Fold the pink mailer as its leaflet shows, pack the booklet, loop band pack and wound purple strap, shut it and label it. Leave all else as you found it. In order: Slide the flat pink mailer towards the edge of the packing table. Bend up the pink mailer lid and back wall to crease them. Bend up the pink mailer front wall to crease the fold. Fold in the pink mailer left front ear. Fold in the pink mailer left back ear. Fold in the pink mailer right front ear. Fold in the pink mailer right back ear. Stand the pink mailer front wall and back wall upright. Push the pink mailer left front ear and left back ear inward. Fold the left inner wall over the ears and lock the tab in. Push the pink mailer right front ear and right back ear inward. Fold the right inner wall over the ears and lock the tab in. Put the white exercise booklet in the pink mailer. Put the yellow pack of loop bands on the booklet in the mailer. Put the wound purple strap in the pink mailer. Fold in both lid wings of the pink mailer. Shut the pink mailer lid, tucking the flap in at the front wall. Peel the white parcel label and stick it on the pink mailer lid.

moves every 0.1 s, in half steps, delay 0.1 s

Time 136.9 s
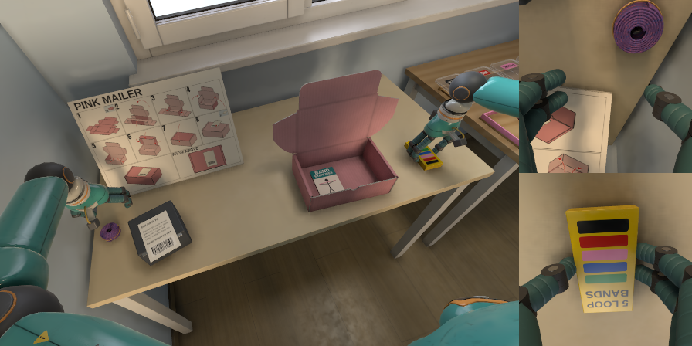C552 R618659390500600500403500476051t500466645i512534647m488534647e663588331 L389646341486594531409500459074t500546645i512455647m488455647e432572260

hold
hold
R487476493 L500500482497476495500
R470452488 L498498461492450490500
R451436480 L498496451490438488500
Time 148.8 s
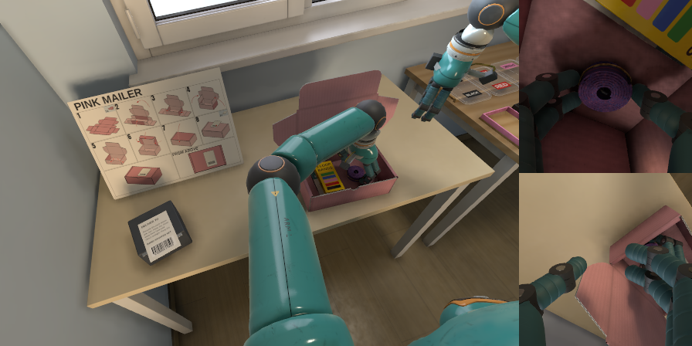C552 R594609386492599508463505407034t500474645i512526646m488526646e657569335 L562658373510599509434500575047t500533646i512468647m488469647e502590318

R470472529510440502500t500505499i500496499m500496499 L500488500t500504500i500495500m500495500
R465478534508444502500t500501500i500499500m500499500 L500476500t500507500i500494500m500493500
R466488536508454502500t500504499i500497499m500497499 L500454500m500494500
R469494535506462501500t500500501i500500501m500500501 L498434500
R476500528504474501500t500504500i500497500m500498500 L489420496500502500500
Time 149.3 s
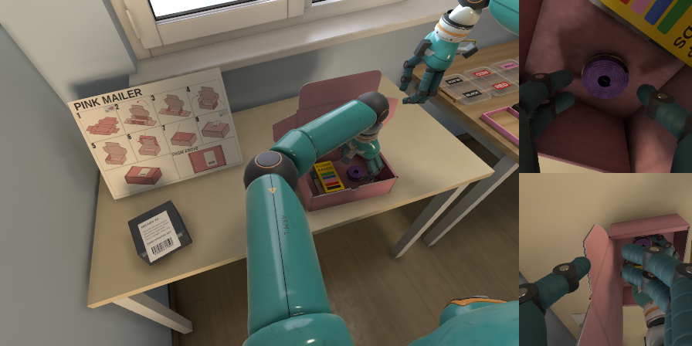C552 R586603394485598510512511401028t500478645i512522646m488523646e648566338 L562650374510599509434500575061t500540645i512462647m488462647e501587319

R482502519504484501500t500498501i500501501m500500501 L473418491502506500500t500495500i500504500m500505500e463452501
R490500510502492500500 L450424484502510500500t500488500i500512500m500512500
L429436476504514503500t500488500i500512500m500512500
R500500500 L412450470504518503500t500489500i500512500m500512500
L398460468504522503500t500497499i500502499m500503499
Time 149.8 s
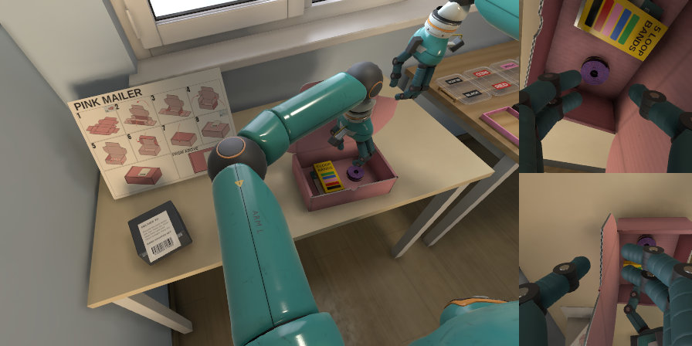C552 R582603398484598509522513403029t500477646i512523647m488523647e641565339 L550631369510599511441497581041t500529646i512471647m488471647e488577317

L394464467504524503500t500497500i500503500m500503500
L396462469505524503500t500498500i500502500m500502500e410474450
L400456478505522503500t500494499i500505499m500505499e424468450
L406450491503522505500t500499500i500501500m500501500
L417440508503522505500t500496499i500503499m500503499
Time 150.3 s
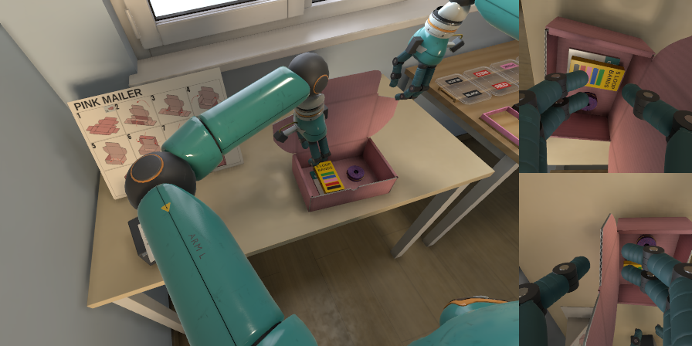C552 R582603398484598509522513403029t500476646i512523647m488523647e641565339 L522620362510599514460491591029t500523645i512477646m488477646e463570305

L427434526504520503500t500501501i500500501m500500501
L445438542504518503500
L463450554504514503500m500499501
L485468564502510502500
L499484565
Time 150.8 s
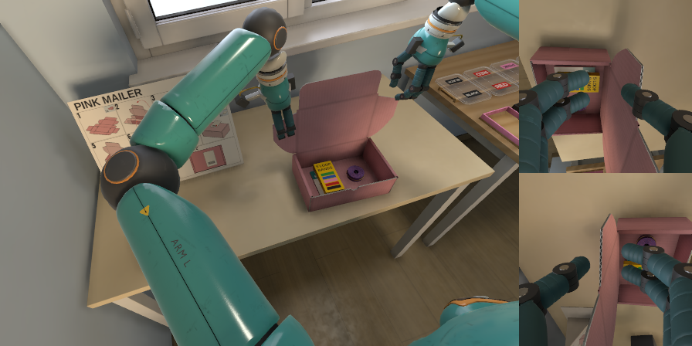C552 R582603398484598509522513403029t500476646i512523647m488523647e641565339 L507604372511598515475488596030t500524646i512477647m488477647e460564302

L504496542502502500500
hold
hold
hold
R500518502 L505516507
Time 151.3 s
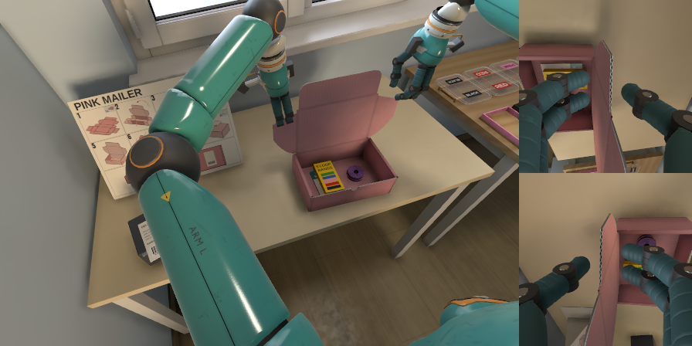C552 R582603398484598509522513403029t500476646i512523647m488523647e641565339 L507603380511598515477487597030t500524646i512477647m488477647e466563307

R499534504t500504500i500495500m500496500 L508534512t500495500i500505500m500505500
R497540505t500505500m500495500 L508540512i500506500m500506500
R495534505t500505500i500494500m500495500 L506536509500502500500t500494500i500506500m500506500
R497528504t500505500i500494500m500495500 L505528507t500494500i500506500m500506500
R498520502t500505500i500494500m500495500 L503520505t500494500i500506500m500506500e502502502
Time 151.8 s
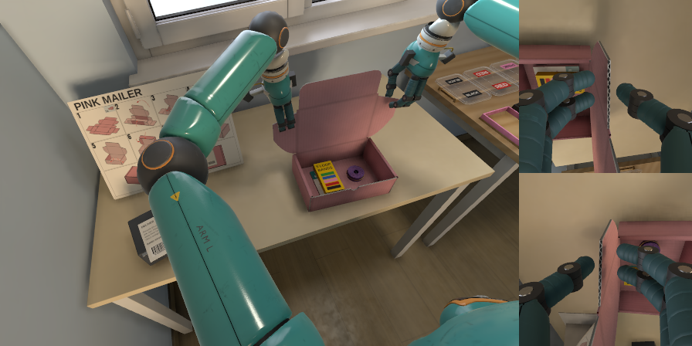C552 R582612399484598509522513403019t500481646i512518647m488518647e641569339 L509612382511598515478488597019t500518646i512483647m488483647e468567308

R498512502t500505500i500494500m500495500 L502512502t500494500i500506500m500506500
Rt500505500i500494500m500495500 L500504500t500494500i500506500m500506500
R500500500t500505500i500494500m500495500 Lt500494500i500506500m500506500
R500500498500502502500t500505500i500494500m500495500 L500500498500498500500t500494500i500506500m500506500
R501500496500510502500t500501500i500494500m500494500e509494498 L501502496500490500500t500499499i500502499m500502499
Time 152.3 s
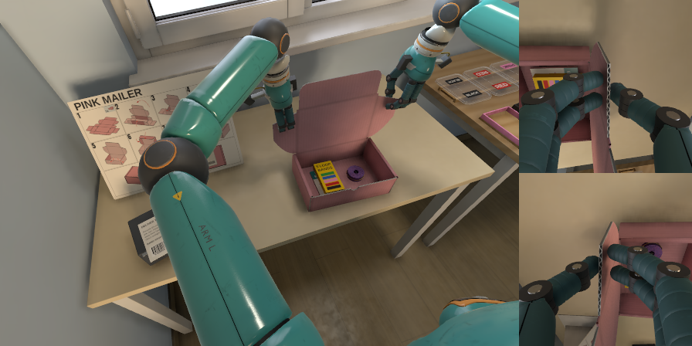C552 R581614399484598509522513403004t500488646i512509647m488511647e641571340 L509614382511598515478487597002t500510646i512491647m488491647e468567308

R502500492500518502500t500499500i500498500m500494500 L501500494500480498500t500496498i500504498m500504498
R501500486499532504500t500503499i500497499m500499499 L504500489501466496500t500492496i500505497m500506497
R500500482498546508500t500508497i500495497m500498498 L507500483501454494500t500490495i500506497m500508496
R498498477498558510500t500512495i500493496m500496497 L512500480504442493500
R497500473498566510500t500511495i500493497m500493497 L517500477504434491500t500490495m500510496
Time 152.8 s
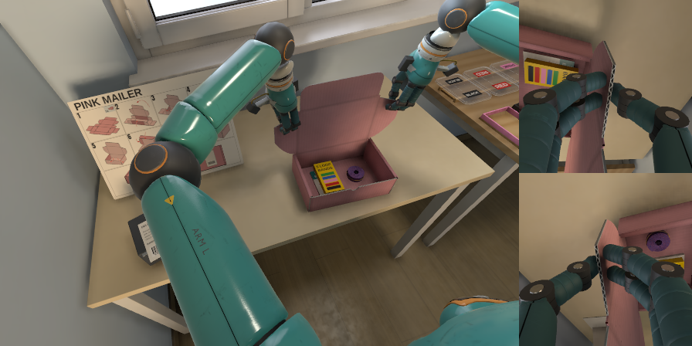C552 R582614396483598514493513401000t500489646i512505646m488508647e646571339 L510614379508598519450487586000t500509645i512493646m488491647e465567306

R492498470498570510500m500492497 L521498476504430489500t500490496i500504499
R488498469498572512500i500496498 L525500476504430489500i500503499
R484500468500570512500e515498495 L529502477504430489500
R482502468500570512500 L531502480506430489500e504498503
R480504469499570514500 L532504482507430487500e509494506
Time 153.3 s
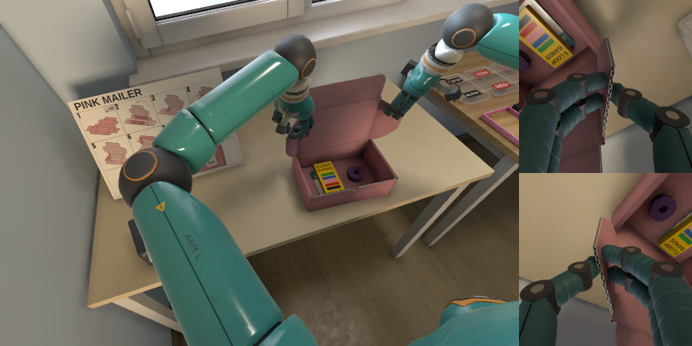C552 R580614388486596524433509426000t500490645i512504646m488508647e652572337 L515614373501596527408491537000t500509645i512494646m488493647e462568304

R479506471501570515500 L532508482507430487500
R479508471503570515500 L532510482509430487500m500507497
R479512471505566515500 L532514482513434488500
R484518468513556517500 L529520477520444490500
R491528464525544517500 L527530469530456494500
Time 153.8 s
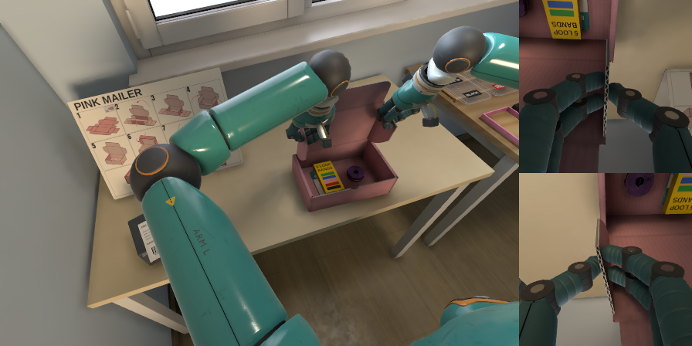C552 R575616380492593535402499480000t500490645i512504646m488508647e651574337 L522615368491593535403501475000t500509645i512493646m488493646e465568306

R500542457541528518500 L522544460544472503500
R505552454553516519500 L517556454555486509500
R509558457558508518500e532552482 L512564458559494512500
R507560463558502514500e522560482 L511566464557498511500e515548507
R504558468555500513500e510574480 L509564467555500513500e528546514
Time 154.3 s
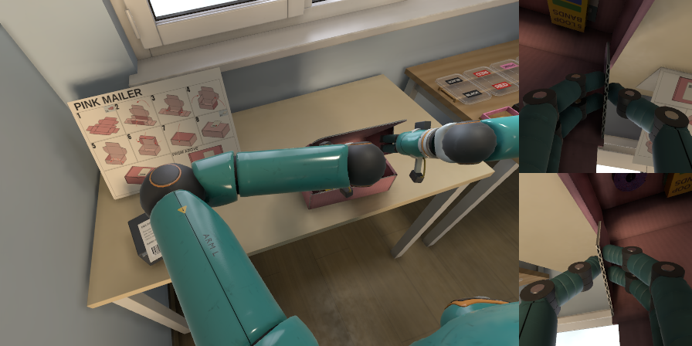C552 R576628369487568572401486496000t500490645i512505646m488508646e658585334 L527627358479568571409514461000t500508645i512493646m488493646e464578306

R503552472553500512500e502580478 L507560473552502514500e533568511
R502544478543500511500 L506554479543502511500e528578502
R500532488531500508500 L505540487531500506500t500491496i500506498
R501516496520500504500t500504498i500498499m500497498 L504524493517500505500t500496498i500503499m500503499
R500506498t500499500i500501500m500501500 Lt500501500i500499500m500499500
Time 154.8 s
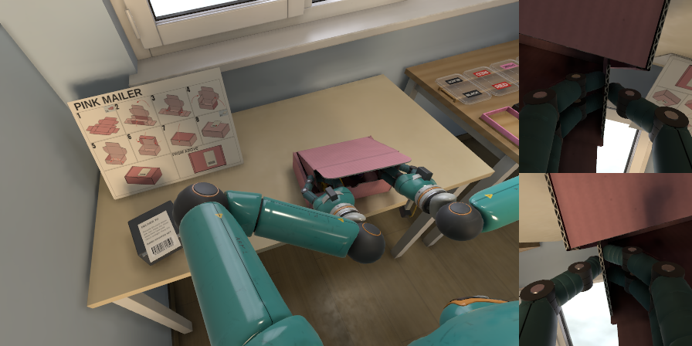C552 R577639364482535592403480489000t500490645i512505646m488507646e659602328 L528638353476534591408520468000t500508645i512493646m488492647e471593307

Rt500498500i500502500m500502500 Lt500502500i500498500m500498500
Rt500498500i500503500m500503500 Lt500502500i500497500m500497500
Rt500497500i500504500m500504500 Lt500503500i500495500m500496500
Rt500495499i500509500m500507500 L500502502500500500500t500506499i500493500m500493500
Rt500494499 Lt500506499i500494500
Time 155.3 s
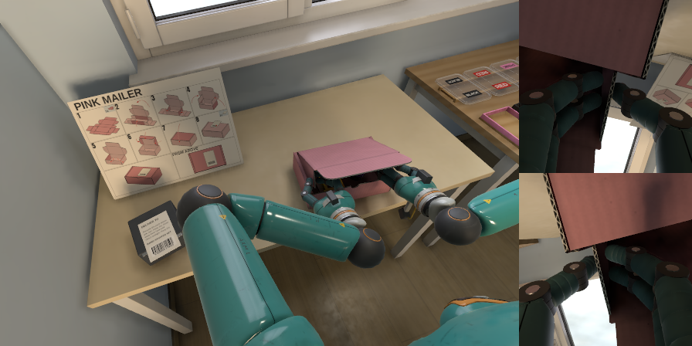C552 R577638364482533593403480488007t500485646i512509646m488511646e659604328 L528639353476533591407520468008t500514646i512489646m488489647e472594307

L500500500t500505499
Rt500498500i500503501
Rt500499500
R500500498t500502500 L500498498t500499500
R502498492 L501498494
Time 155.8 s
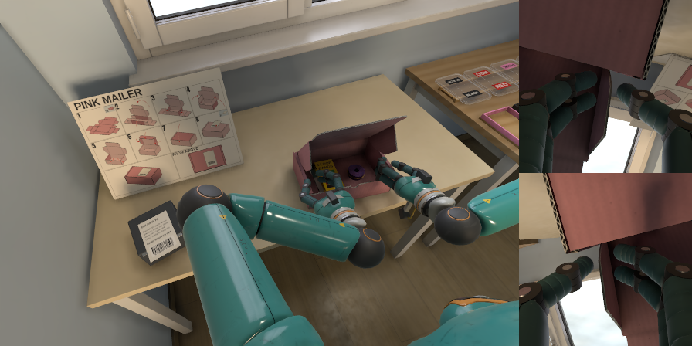C552 R577639364482533593403480488019t500480645i512516647m488516646e659604328 L528639353476533591407520468019t500520645i512484646m488484647e472595307

R504494482 L505494483
R506490471 L508490469t500499500
R507490467 L509488467
R506490471 L507490473e502526492
R505492476 L517494475500502500500e491578464
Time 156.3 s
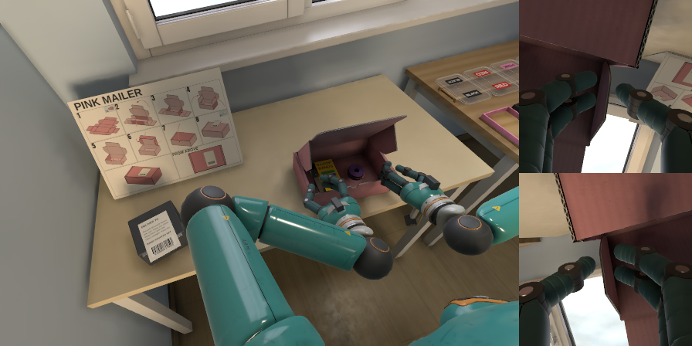C552 R578636358482533593403480488017t500482645i512516647m488516646e659605327 L530636347476533591407520468017t500518645i512484646m488484647e473596307

R505492476 L511494476e482630425
R505492476 L498492477502498502500e487616424
R504492478 L494492478e500570451
R503494486 L501494486e502528480
R501500494
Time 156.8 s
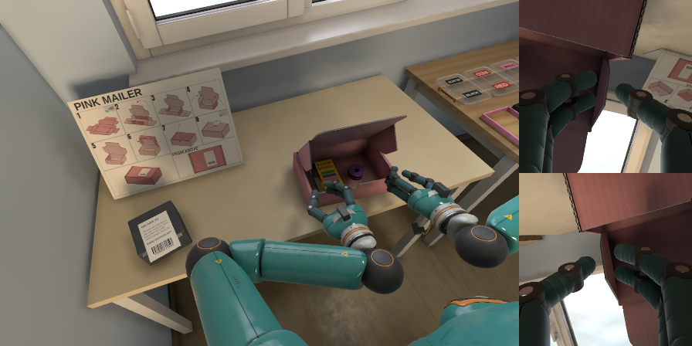C552 R580634352482533593403480488017t500482645i512516647m488516646e659606327 L531634340476533591407519468017t500518645i512484646m488484647e471619294

hold
hold
hold
B496500500
B490500500
L500498498 B488500500
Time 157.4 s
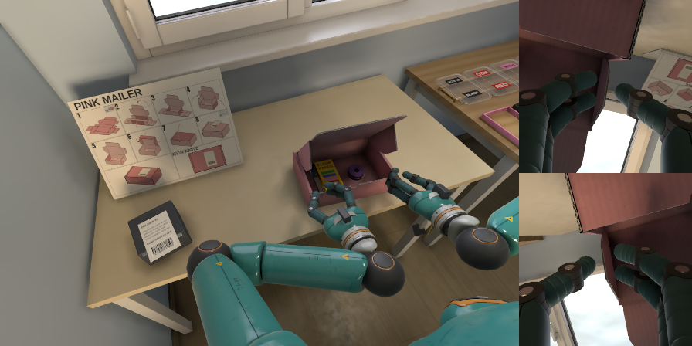C552 R580634351482533593403480488017t500482645i512516647m488516646e659607326 L531634340476533591407519468017t500518645i512484646m488484647e471620293

B492500500
hold
hold
hold
hold
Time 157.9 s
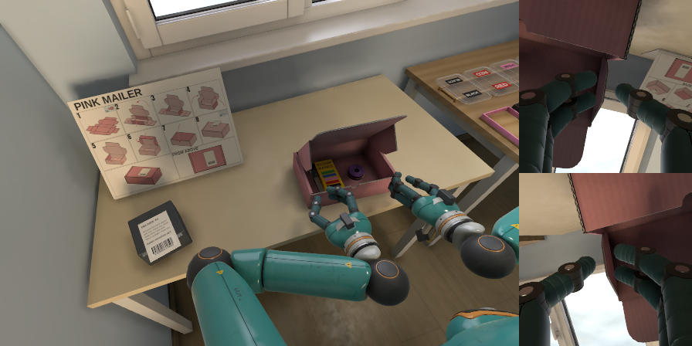C552 R580634348482533593403480488017t500482645i512516647m488516646e659607323 L532634337476532591407519468017t500518645i512484646m488484647e472620289

hold
hold
Rt500499501i500502500m500502501 Lt500501501i500498500m500498500
R502500502496494497500t500491501i500510500m500510501 L496498499494502501500t500510501i500490500m500490500
R504498503495490497500t500482500i500518500m500519500 L492498500488502500500t500518500i500482500m500482500e487500491
R505498503493488496500t500476500i500525500m500525500 L491496502486504499500t500520500i500480500m500480500e486500489
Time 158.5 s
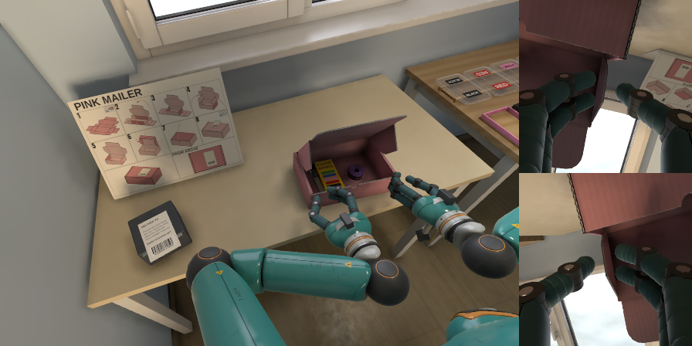C552 R580634348481534592403480487022t500480646i512519647m488519647e660606323 L532634337476534591407519468022t500520646i512481647m488481647e471620289

R503498505493488496500t500473500i500527500m500527500 L490498500485504501500
R503498505493488496500t500473500i500528500m500528500 L490498500487504502500i500492500
R505500503493488496500t500481499i500520499m500520499 L492498500488504500500
R502500502493488496500t500489499e531490486 L492496500486504499500
R496500499493486496500e539544457 L490496500485504501500
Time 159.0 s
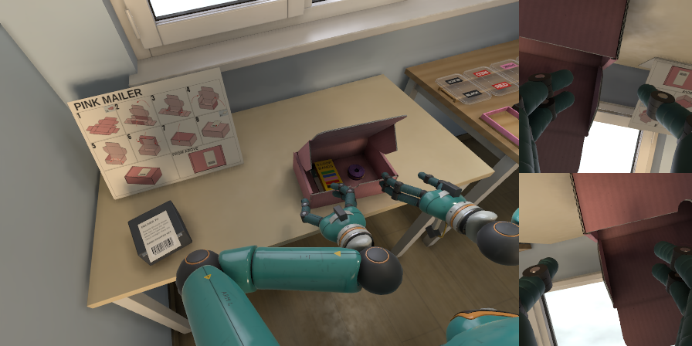C552 R581634349472541587404482477096t500443646i512556647m488556647e668598322 L529634337479545587406515470061t500540646i512462647m488462647e468618288

R504500503493488496500e549584426 L490496500485504501500
R513500507495490497500e544568431 L492498500486502499500
R511498508495488497500e532532453 L492496500486502499500
R508496510487476491500e544480474 L481492504474504499500
R513496517476458485500e562410488 L464482507456506495500
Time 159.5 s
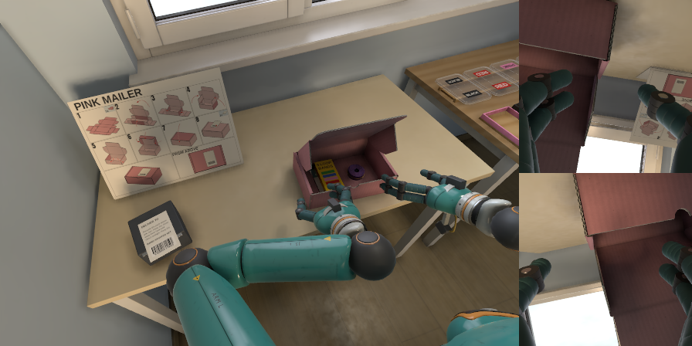C552 R582634349464548580407483468104t500438645i512560646m488560646e678611308 L527633336482557580405510471062t500540646i512461647m488461647e464615287

R516496520468448486500 L455474509447504491500
R515496515467456493500 L455466511449496488500
R515496515466466497500 L455462513456490485500e476446507
R513498515463472501500 L456454516461482480500e475428511
R514500513458482508500 L459442522466468477500e480416516
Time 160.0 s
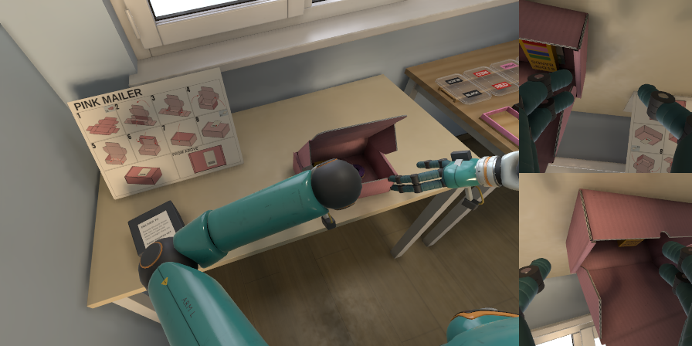C552 R586634353444569547423479440105t500438645i512560646m488560646e690585306 L516626339488586550406506467062t500540646i512461647m488461647e457602288

R515504509452492515500 L464430529470458476500e488412518
R515508507442504523500e500508500 L474418538474446475500e500400522
R513514505433516530500 L487410546479436473500e515390529
R514518503427522530500 L506410552484432476500e528394532
R514516503426522532500 L523416558489432482500e548400538
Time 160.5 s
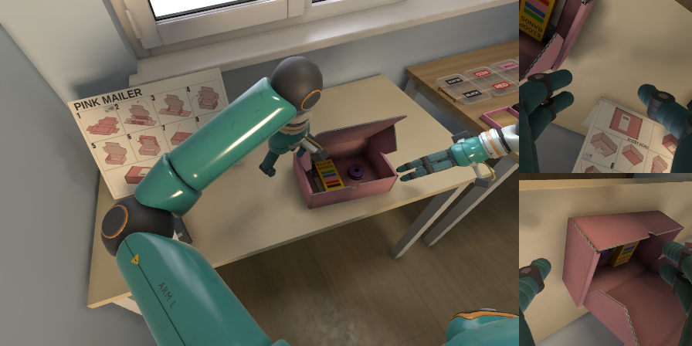C552 R589636355431571510432440458105t500438645i512560646m488560646e691581306 L508607347494597522431512428062t500540646i512461647m488461647e455576294

R516516501428522533500 L542432563493438486500e565412543
R516518501428524533500 L560450567496442489500e577424544
R514518501426524532500 L574470570498448491500e591444547
R514516503428522533500e487580483 L584482572500452492500
R512518500431522531500e483598472 L586496568499456494500
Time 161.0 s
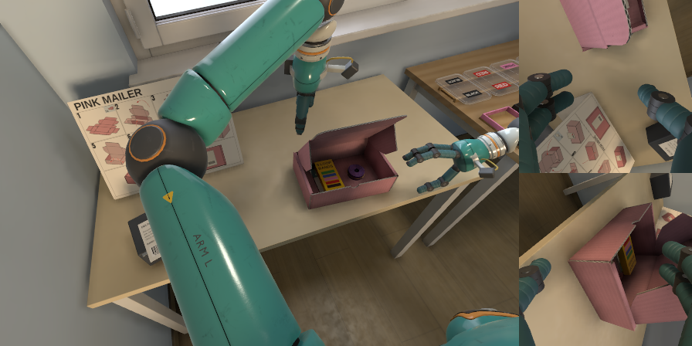C552 R593640355412546487452415523105t500438645i512560646m488560646e689594305 L521590364497599512483511402062t500540646i512461647m488461647e474554305

R510520500433522530500e480596466 L583500565499460494500
R496518497444518524500e478582469 L567508554501468496500
R481518492458514518500e475570473 L551512541501476496500
R465514491473510513500e474558478 L528516524500484498500
R453512489487504506500e472546486 L512514511
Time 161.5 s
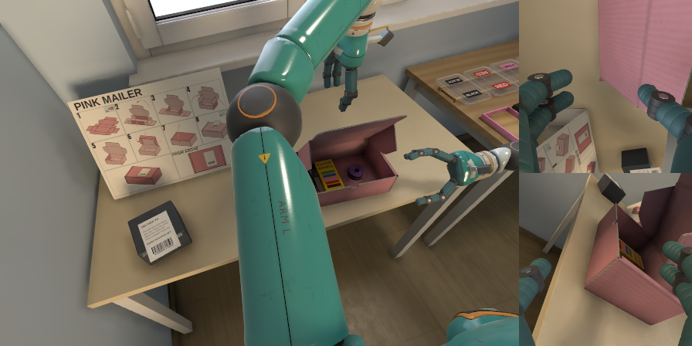C552 R593644354402515486480434573105t500438645i512560646m488560646e684617298 L540591380498600510517510402062t500540646i512461647m488461647e502552314

R447510488496502501500 L503510505
R447506489 L502504502
R463502493
hold
hold
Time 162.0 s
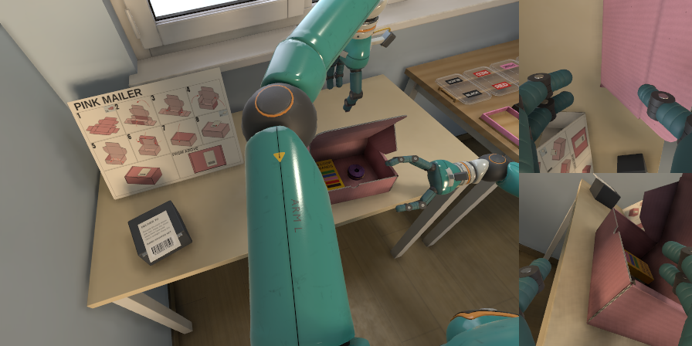C552 R580646352401511488484439577105t500438645i512560646m488560646e677625297 L542593381498599510520510403062t500540646i512461647m488461647e505553314

hold
R500504502
R498508512496498499500
R496510518494498501500
R497510516496498501500
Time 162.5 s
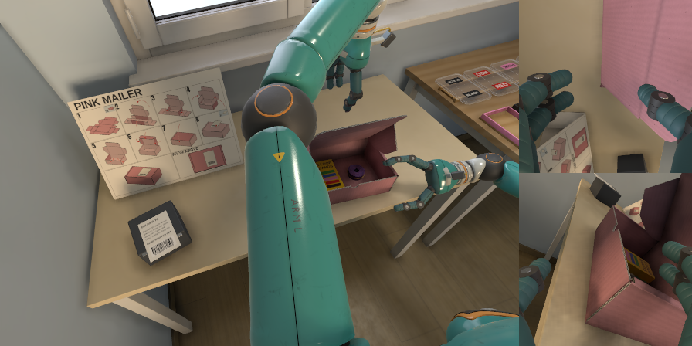C552 R580647353401511487483440578105t500438645i512560646m488560646e676625298 L542593381498599510520510403062t500540646i512461647m488461647e505553314

R500512510496500499500
R501510506
R500508502
R500508500
R500508500
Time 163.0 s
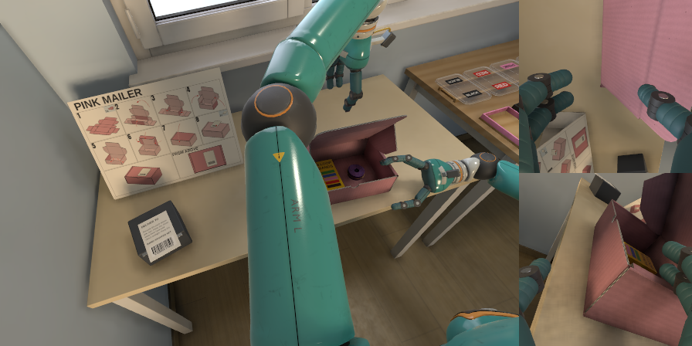C552 R580649355401511487483442579105t500438645i512560646m488561646e673626299 L542593381498599510520510403062t500540646i512461647m488461647e505553314

R500508500
R500508500m500498501
Rm500497501
hold
Rm500495501
Rm500494501
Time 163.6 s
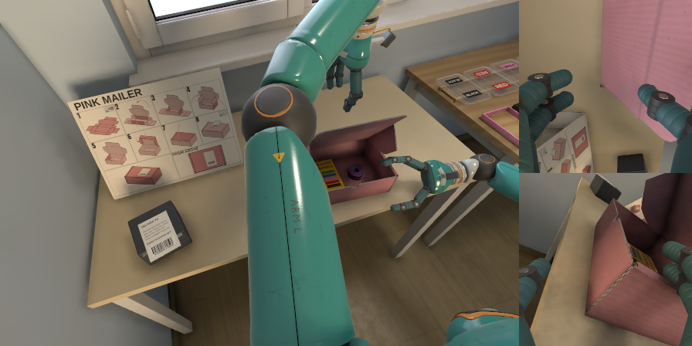C552 R579650355401511487483441579107t500438645i512560646m488564646e673627299 L542593381498599510520510403062t500540646i512461647m488461647e505553314

R502506502m500494502 L502502492502498500500
R502508500m500493502 L505510473504498501500
R500510500 L509520455506498501500
L511528447506498501500
R502510500m500492502 L511534447504498501500
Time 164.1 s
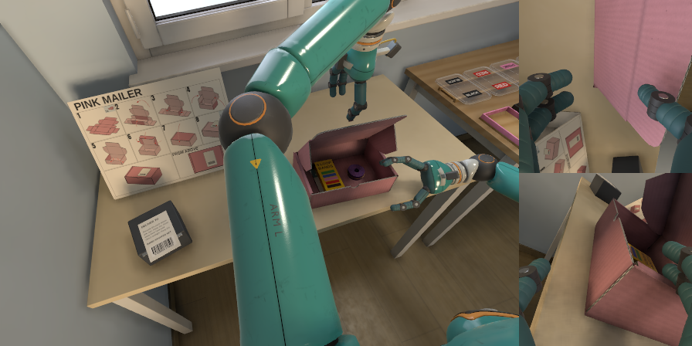C552 R579650355401511487483440578106t500438645i512560646m488563646e673627299 L544596374497599514521514403062t500540646i512461647m488461647e497555314

Rm500491502 L512540447504498501500
R502512500 L512546451506500501500
Rm500490502 L510552461506500501500
Rm500489502 L507560475504500501500
Ri500502500 L501568496500500500500t500504500
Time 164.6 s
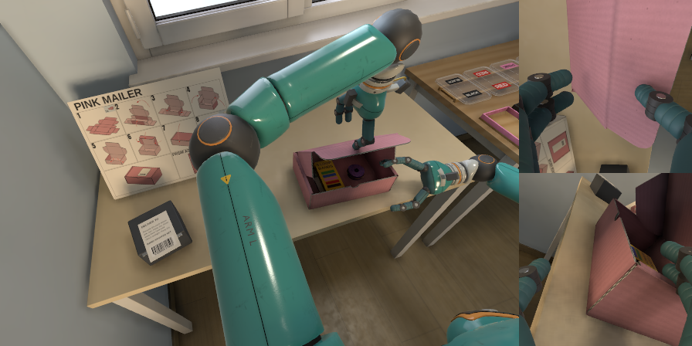C552 R579651355401511487483440578106t500438645i512559647m488563646e673627299 L546607362496598519522520404059t500537645i512461647m488461647e486561312

Ri500503500m500488502 L496566518494500499500t500505501
R502512500 L491560535486500497500
Ri500504499m500488502 L489550543480500496500
Rm500487502 L489538543476500495500
Rm500486502 L491528533473500495500t500498500
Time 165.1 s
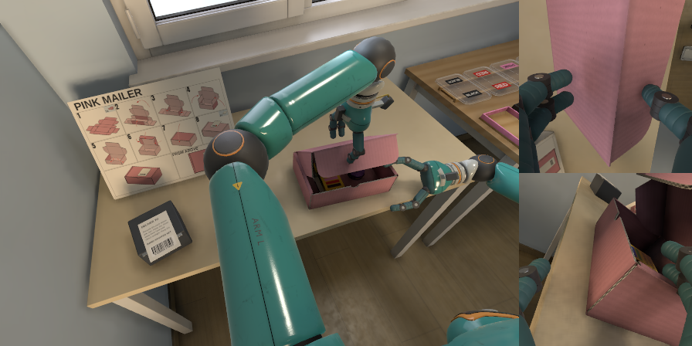C552 R579651355401510487483440578106t500438645i512559647m488564646e673627299 L545621367498600507522508403066t500544646i512461647m488461647e489570314

L496522518469502492500t500496500
Ri500503499m500485502 L498518508471502492500t500495500
Ri500504499m500485502 L499512504484500497500t500494500
R502512500m500484502 Lt500493500
Lt500492500
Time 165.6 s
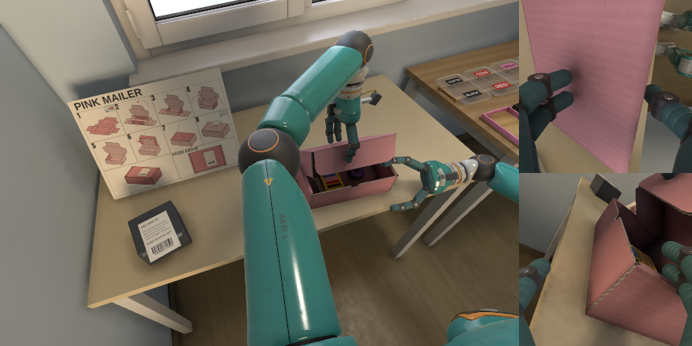C552 R579651355401510487483439578106t500438645i512560647m488563646e672627299 L545624369504599485522485404066t500544646i512461647m488461647e501572316

hold
R502506500495500497500m500484502 L497506505t500492500
R506494499496500497500i500504499m500484503 Lt500492499
R512482500498500498500m500484503
R522476504500500498500 L499506504502500500500
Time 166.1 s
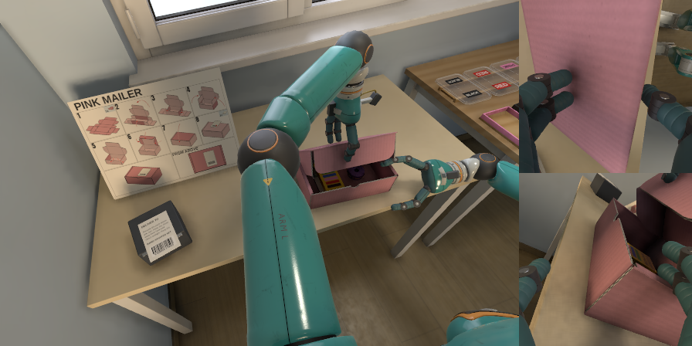C552 R580649355402512487482440578103t500438645i512560647m488556647e673627299 L545624369504599485522485404062t500540645i512461647m488461647e500572316

R529474508i500504499m500493501 L498508500508500502500t500495500
R535480509m500506499 L500516492517500505500e461500492
R533484509t500507500i500494500m500499498 L502526482527500507500
R529488508t500514500i500488500m500494498 L506536471535500509500t500498501i500502500m500502500
R522494504t500514500i500487501 L507542465535500507500t500498500
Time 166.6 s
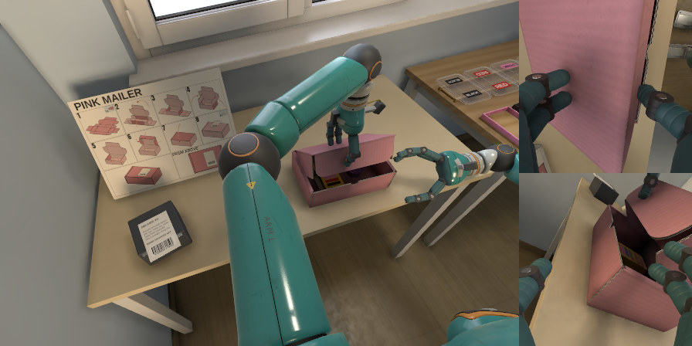C552 R588644357402512487482440578095t500442645i512559646m488548647e678623299 L545628366500600501522501402062t500538645i512459647m488460647e493573315

R518496504t500510500i500487500m500489499 L507544463524500505500t500498500i500503500
R516496503t500506500i500488500m500488500 L507540467504500501500t500505500i500496500m500496500
R514496503t500504500i500488500m500488500 L505532473480500496500t500506500m500497500
R513496505t500506500i500488500m500488500 L504534478465502493500t500507500i500499500m500499500
R513494505t500508500i500488500m500488500 L502520492463502493500t500505500
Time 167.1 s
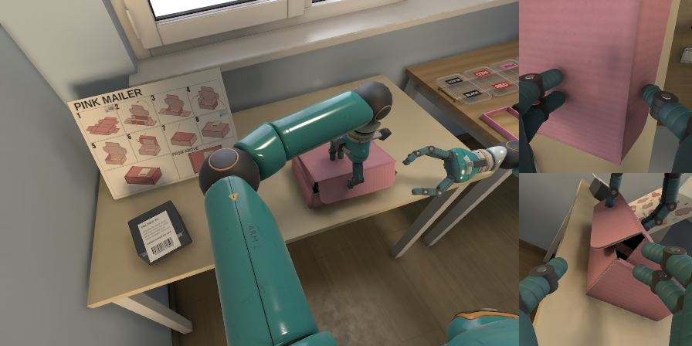C552 R593643358402512487482440578063t500455645i512539647m488532647e679621298 L547637358499600507522507403075t500544646i512453647m488453647e485578312

R514492503t500511500i500488500m500488500 L503512496467500491500t500502500i500502500m500502500
R514494503t500512500i500488500m500488500 L502504498477500493500i500503500
R511494504504498499500t500512500i500488500m500495500 L501494496m500504500
R509492508509494496500t500512500i500488500m500495500e494500509 L499480496i500504500
R502488513518488491500t500512500i500495500 L490462498500500500500i500502500m500504500e490472500
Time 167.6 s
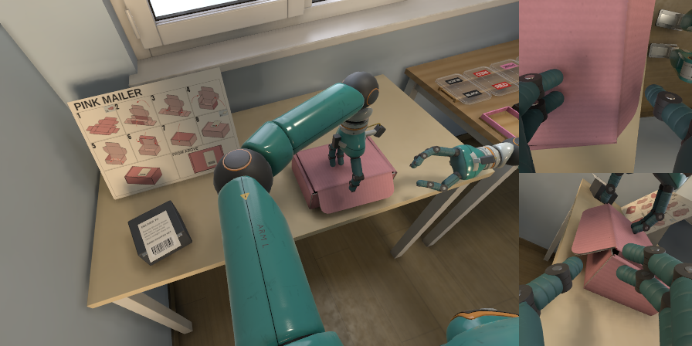C552 R596641359402513486481438576031t500471646i512522647m488518647e681620298 L547637357503599488522488403077t500547646i512454647m488453646e490580314

R493488517529482485500t500511500i500495500 L473452493505500503500m500503500
R484482521541474480500t500503499i500497499m500496499 L452452484515498505500t500495500i500507500m500507500
R475480526550468475500t500502500i500498500m500499500 L429462478523498507500t500489500i500512500m500513500
R470478529555464470500t500502499i500499499m500498499 L410476472529496510500i500512500m500512500
R470478529559464469500t500506498i500496499m500497499 L398486468534496513500t500489500i500512500m500512500
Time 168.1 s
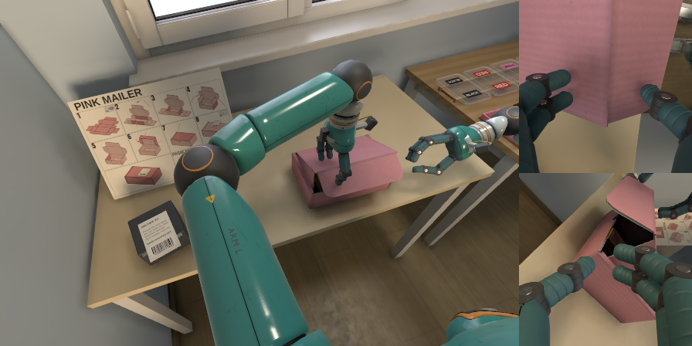C552 R593637364411537473455422544016t500482645i512516646m488514646e675614309 L535626353499600502524502403061t500540646i512462647m488463646e478573310

R470478527559464471500t500500501i500500501m500501500 L393490464536496513500t500488500i500512500m500512500
R470478527559462471500t500502500i500498500m500498500 L391492464536496513500t500488500i500512500m500512500e402480417
R468478526559462469500t500499501i500501501m500502501 L391494464536496513500t500487500i500511500m500511500e410478409
R468478526559464469500 L391494464536496513500t500496499i500502500m500502500
R469480524559464471500i500501500 L391496464536496513500t500498500i500501500m500501500
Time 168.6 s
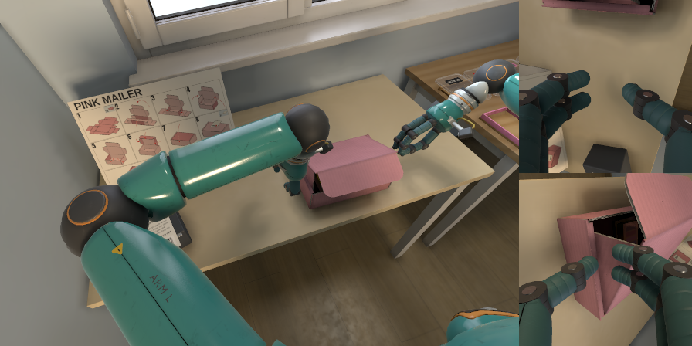C552 R585632372437574477429433479012t500484645i512514647m488513646e665600323 L505623345486593535525538411027t500523646i512479647m488480647e451568289

R471478525559462471500 L391494466536496513500t500497500i500502500m500501500
R471480523559464471500 L391494466536496513500t500493498i500505499m500505499
R471480523557464471500 L389494466538496514500t500499500i500501500m500501500
R473484521552468474500e483468515 L389494466538496514500t500497499i500503499m500503499
R478486516543474480500 L389494466538494514500t500501501i500501501m500500501
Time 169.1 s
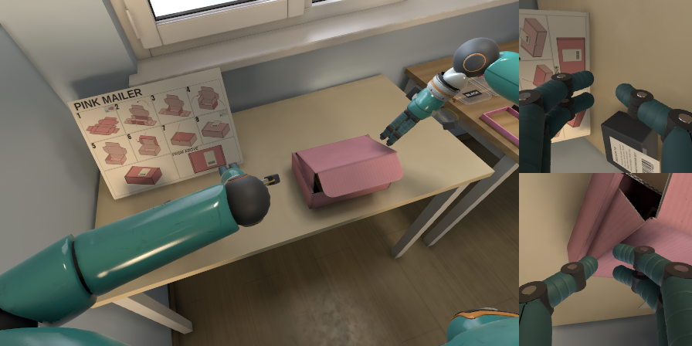C552 R578627379463593506433478429013t500484645i512515646m488514647e657591329 L475621336475573564522569431021t500519645i512481646m488482646e434562257

R486490511531480486500 L389494466538494514500t500498500i500502500m500501500
R491494506518488491500 L389494466538496514500t500501501i500500501m500500501
R495498503509496496500 L390496468536496513500
L390496468538496516500
R500502502500500500500 L390494468538496516500e509486467
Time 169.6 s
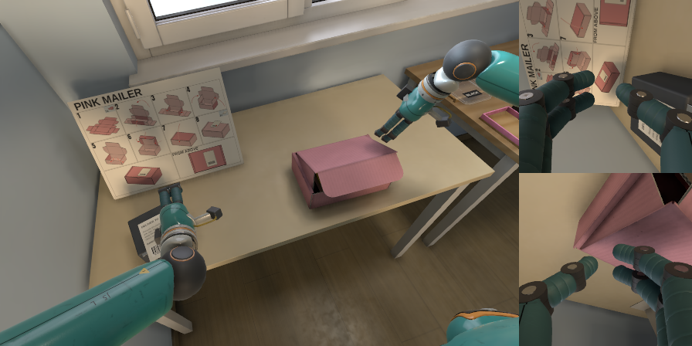C552 R575625382470593521442500418013t500484645i512515646m488514647e655587331 L445620328464543583515590460020t500519646i512482647m488482647e434549230

L390494468538496514500
L409494474533498511500
L452498486517500505500
hold
L502498502502500500500
